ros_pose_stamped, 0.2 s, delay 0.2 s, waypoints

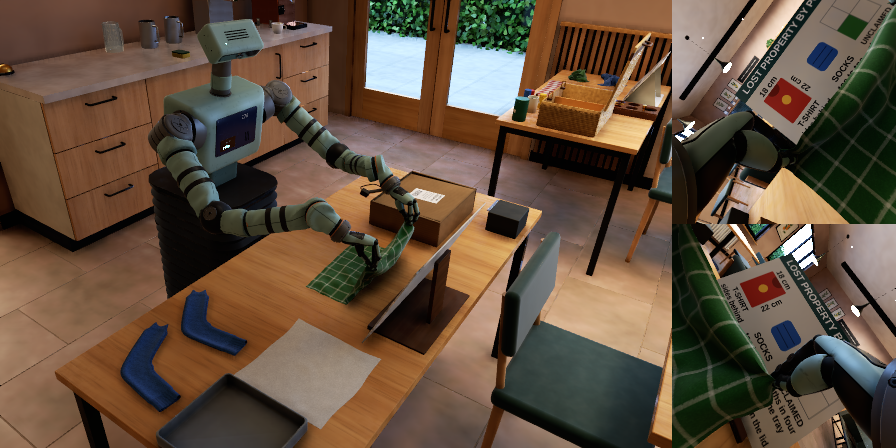R 733 -153 151, 37 0 -93, 85 41 34, 0, tips 11 37 104, 18 39 105, 3 37 103. L 705 125 148, 37 0 -93, -91 18 -37, 0, tips 13 -35 104, 18 -40 105, 4 -37 104. Base. Camera 1306 -1206 968, -48 72 -50, 83 56 2
right_pose: {position: {x: 0.7328, y: -0.1529, z: 0.1509}, orientation: {x: 0.534, y: 0.824, z: 0.103, w: 0.159}}
right_gripper: {position: 0.0000}
right_thumb: {thumb_x: 0.0110, thumb_y: 0.0368, thumb_z: 0.1036}
right_index: {index_x: 0.0183, index_y: 0.0393, index_z: 0.1046}
right_middle: {middle_x: 0.0035, middle_y: 0.0366, middle_z: 0.1030}
left_pose: {position: {x: 0.7048, y: 0.1247, z: 0.1478}, orientation: {x: -0.630, y: 0.752, z: -0.122, w: 0.147}}
left_gripper: {position: 0.0000}
left_thumb: {thumb_x: 0.0127, thumb_y: -0.0350, thumb_z: 0.1044}
left_index: {index_x: 0.0183, index_y: -0.0399, index_z: 0.1048}
left_middle: {middle_x: 0.0038, middle_y: -0.0374, middle_z: 0.1037}
base: {forward: 0.0000, left: 0.0000, turn_left: 0.000}

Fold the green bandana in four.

right_pose: {position: {x: 0.7369, y: -0.1501, z: 0.1309}, orientation: {x: 0.535, y: 0.824, z: 0.103, w: 0.159}}
right_thumb: {thumb_x: 0.0172, thumb_y: 0.0693, thumb_z: 0.0836}
right_index: {index_x: 0.0140, index_y: 0.0166, index_z: 0.0907}
right_middle: {middle_x: 0.0045, middle_y: 0.0288, middle_z: 0.0984}
left_pose: {position: {x: 0.7117, y: 0.1234, z: 0.1278}, orientation: {x: -0.630, y: 0.752, z: -0.123, w: 0.148}}
left_thumb: {thumb_x: 0.0179, thumb_y: -0.0691, thumb_z: 0.0839}
left_index: {index_x: 0.0137, index_y: -0.0163, index_z: 0.0902}
left_middle: {middle_x: 0.0043, middle_y: -0.0285, middle_z: 0.0982}
base: {forward: 0.0001, left: -0.0008, turn_left: -0.001}
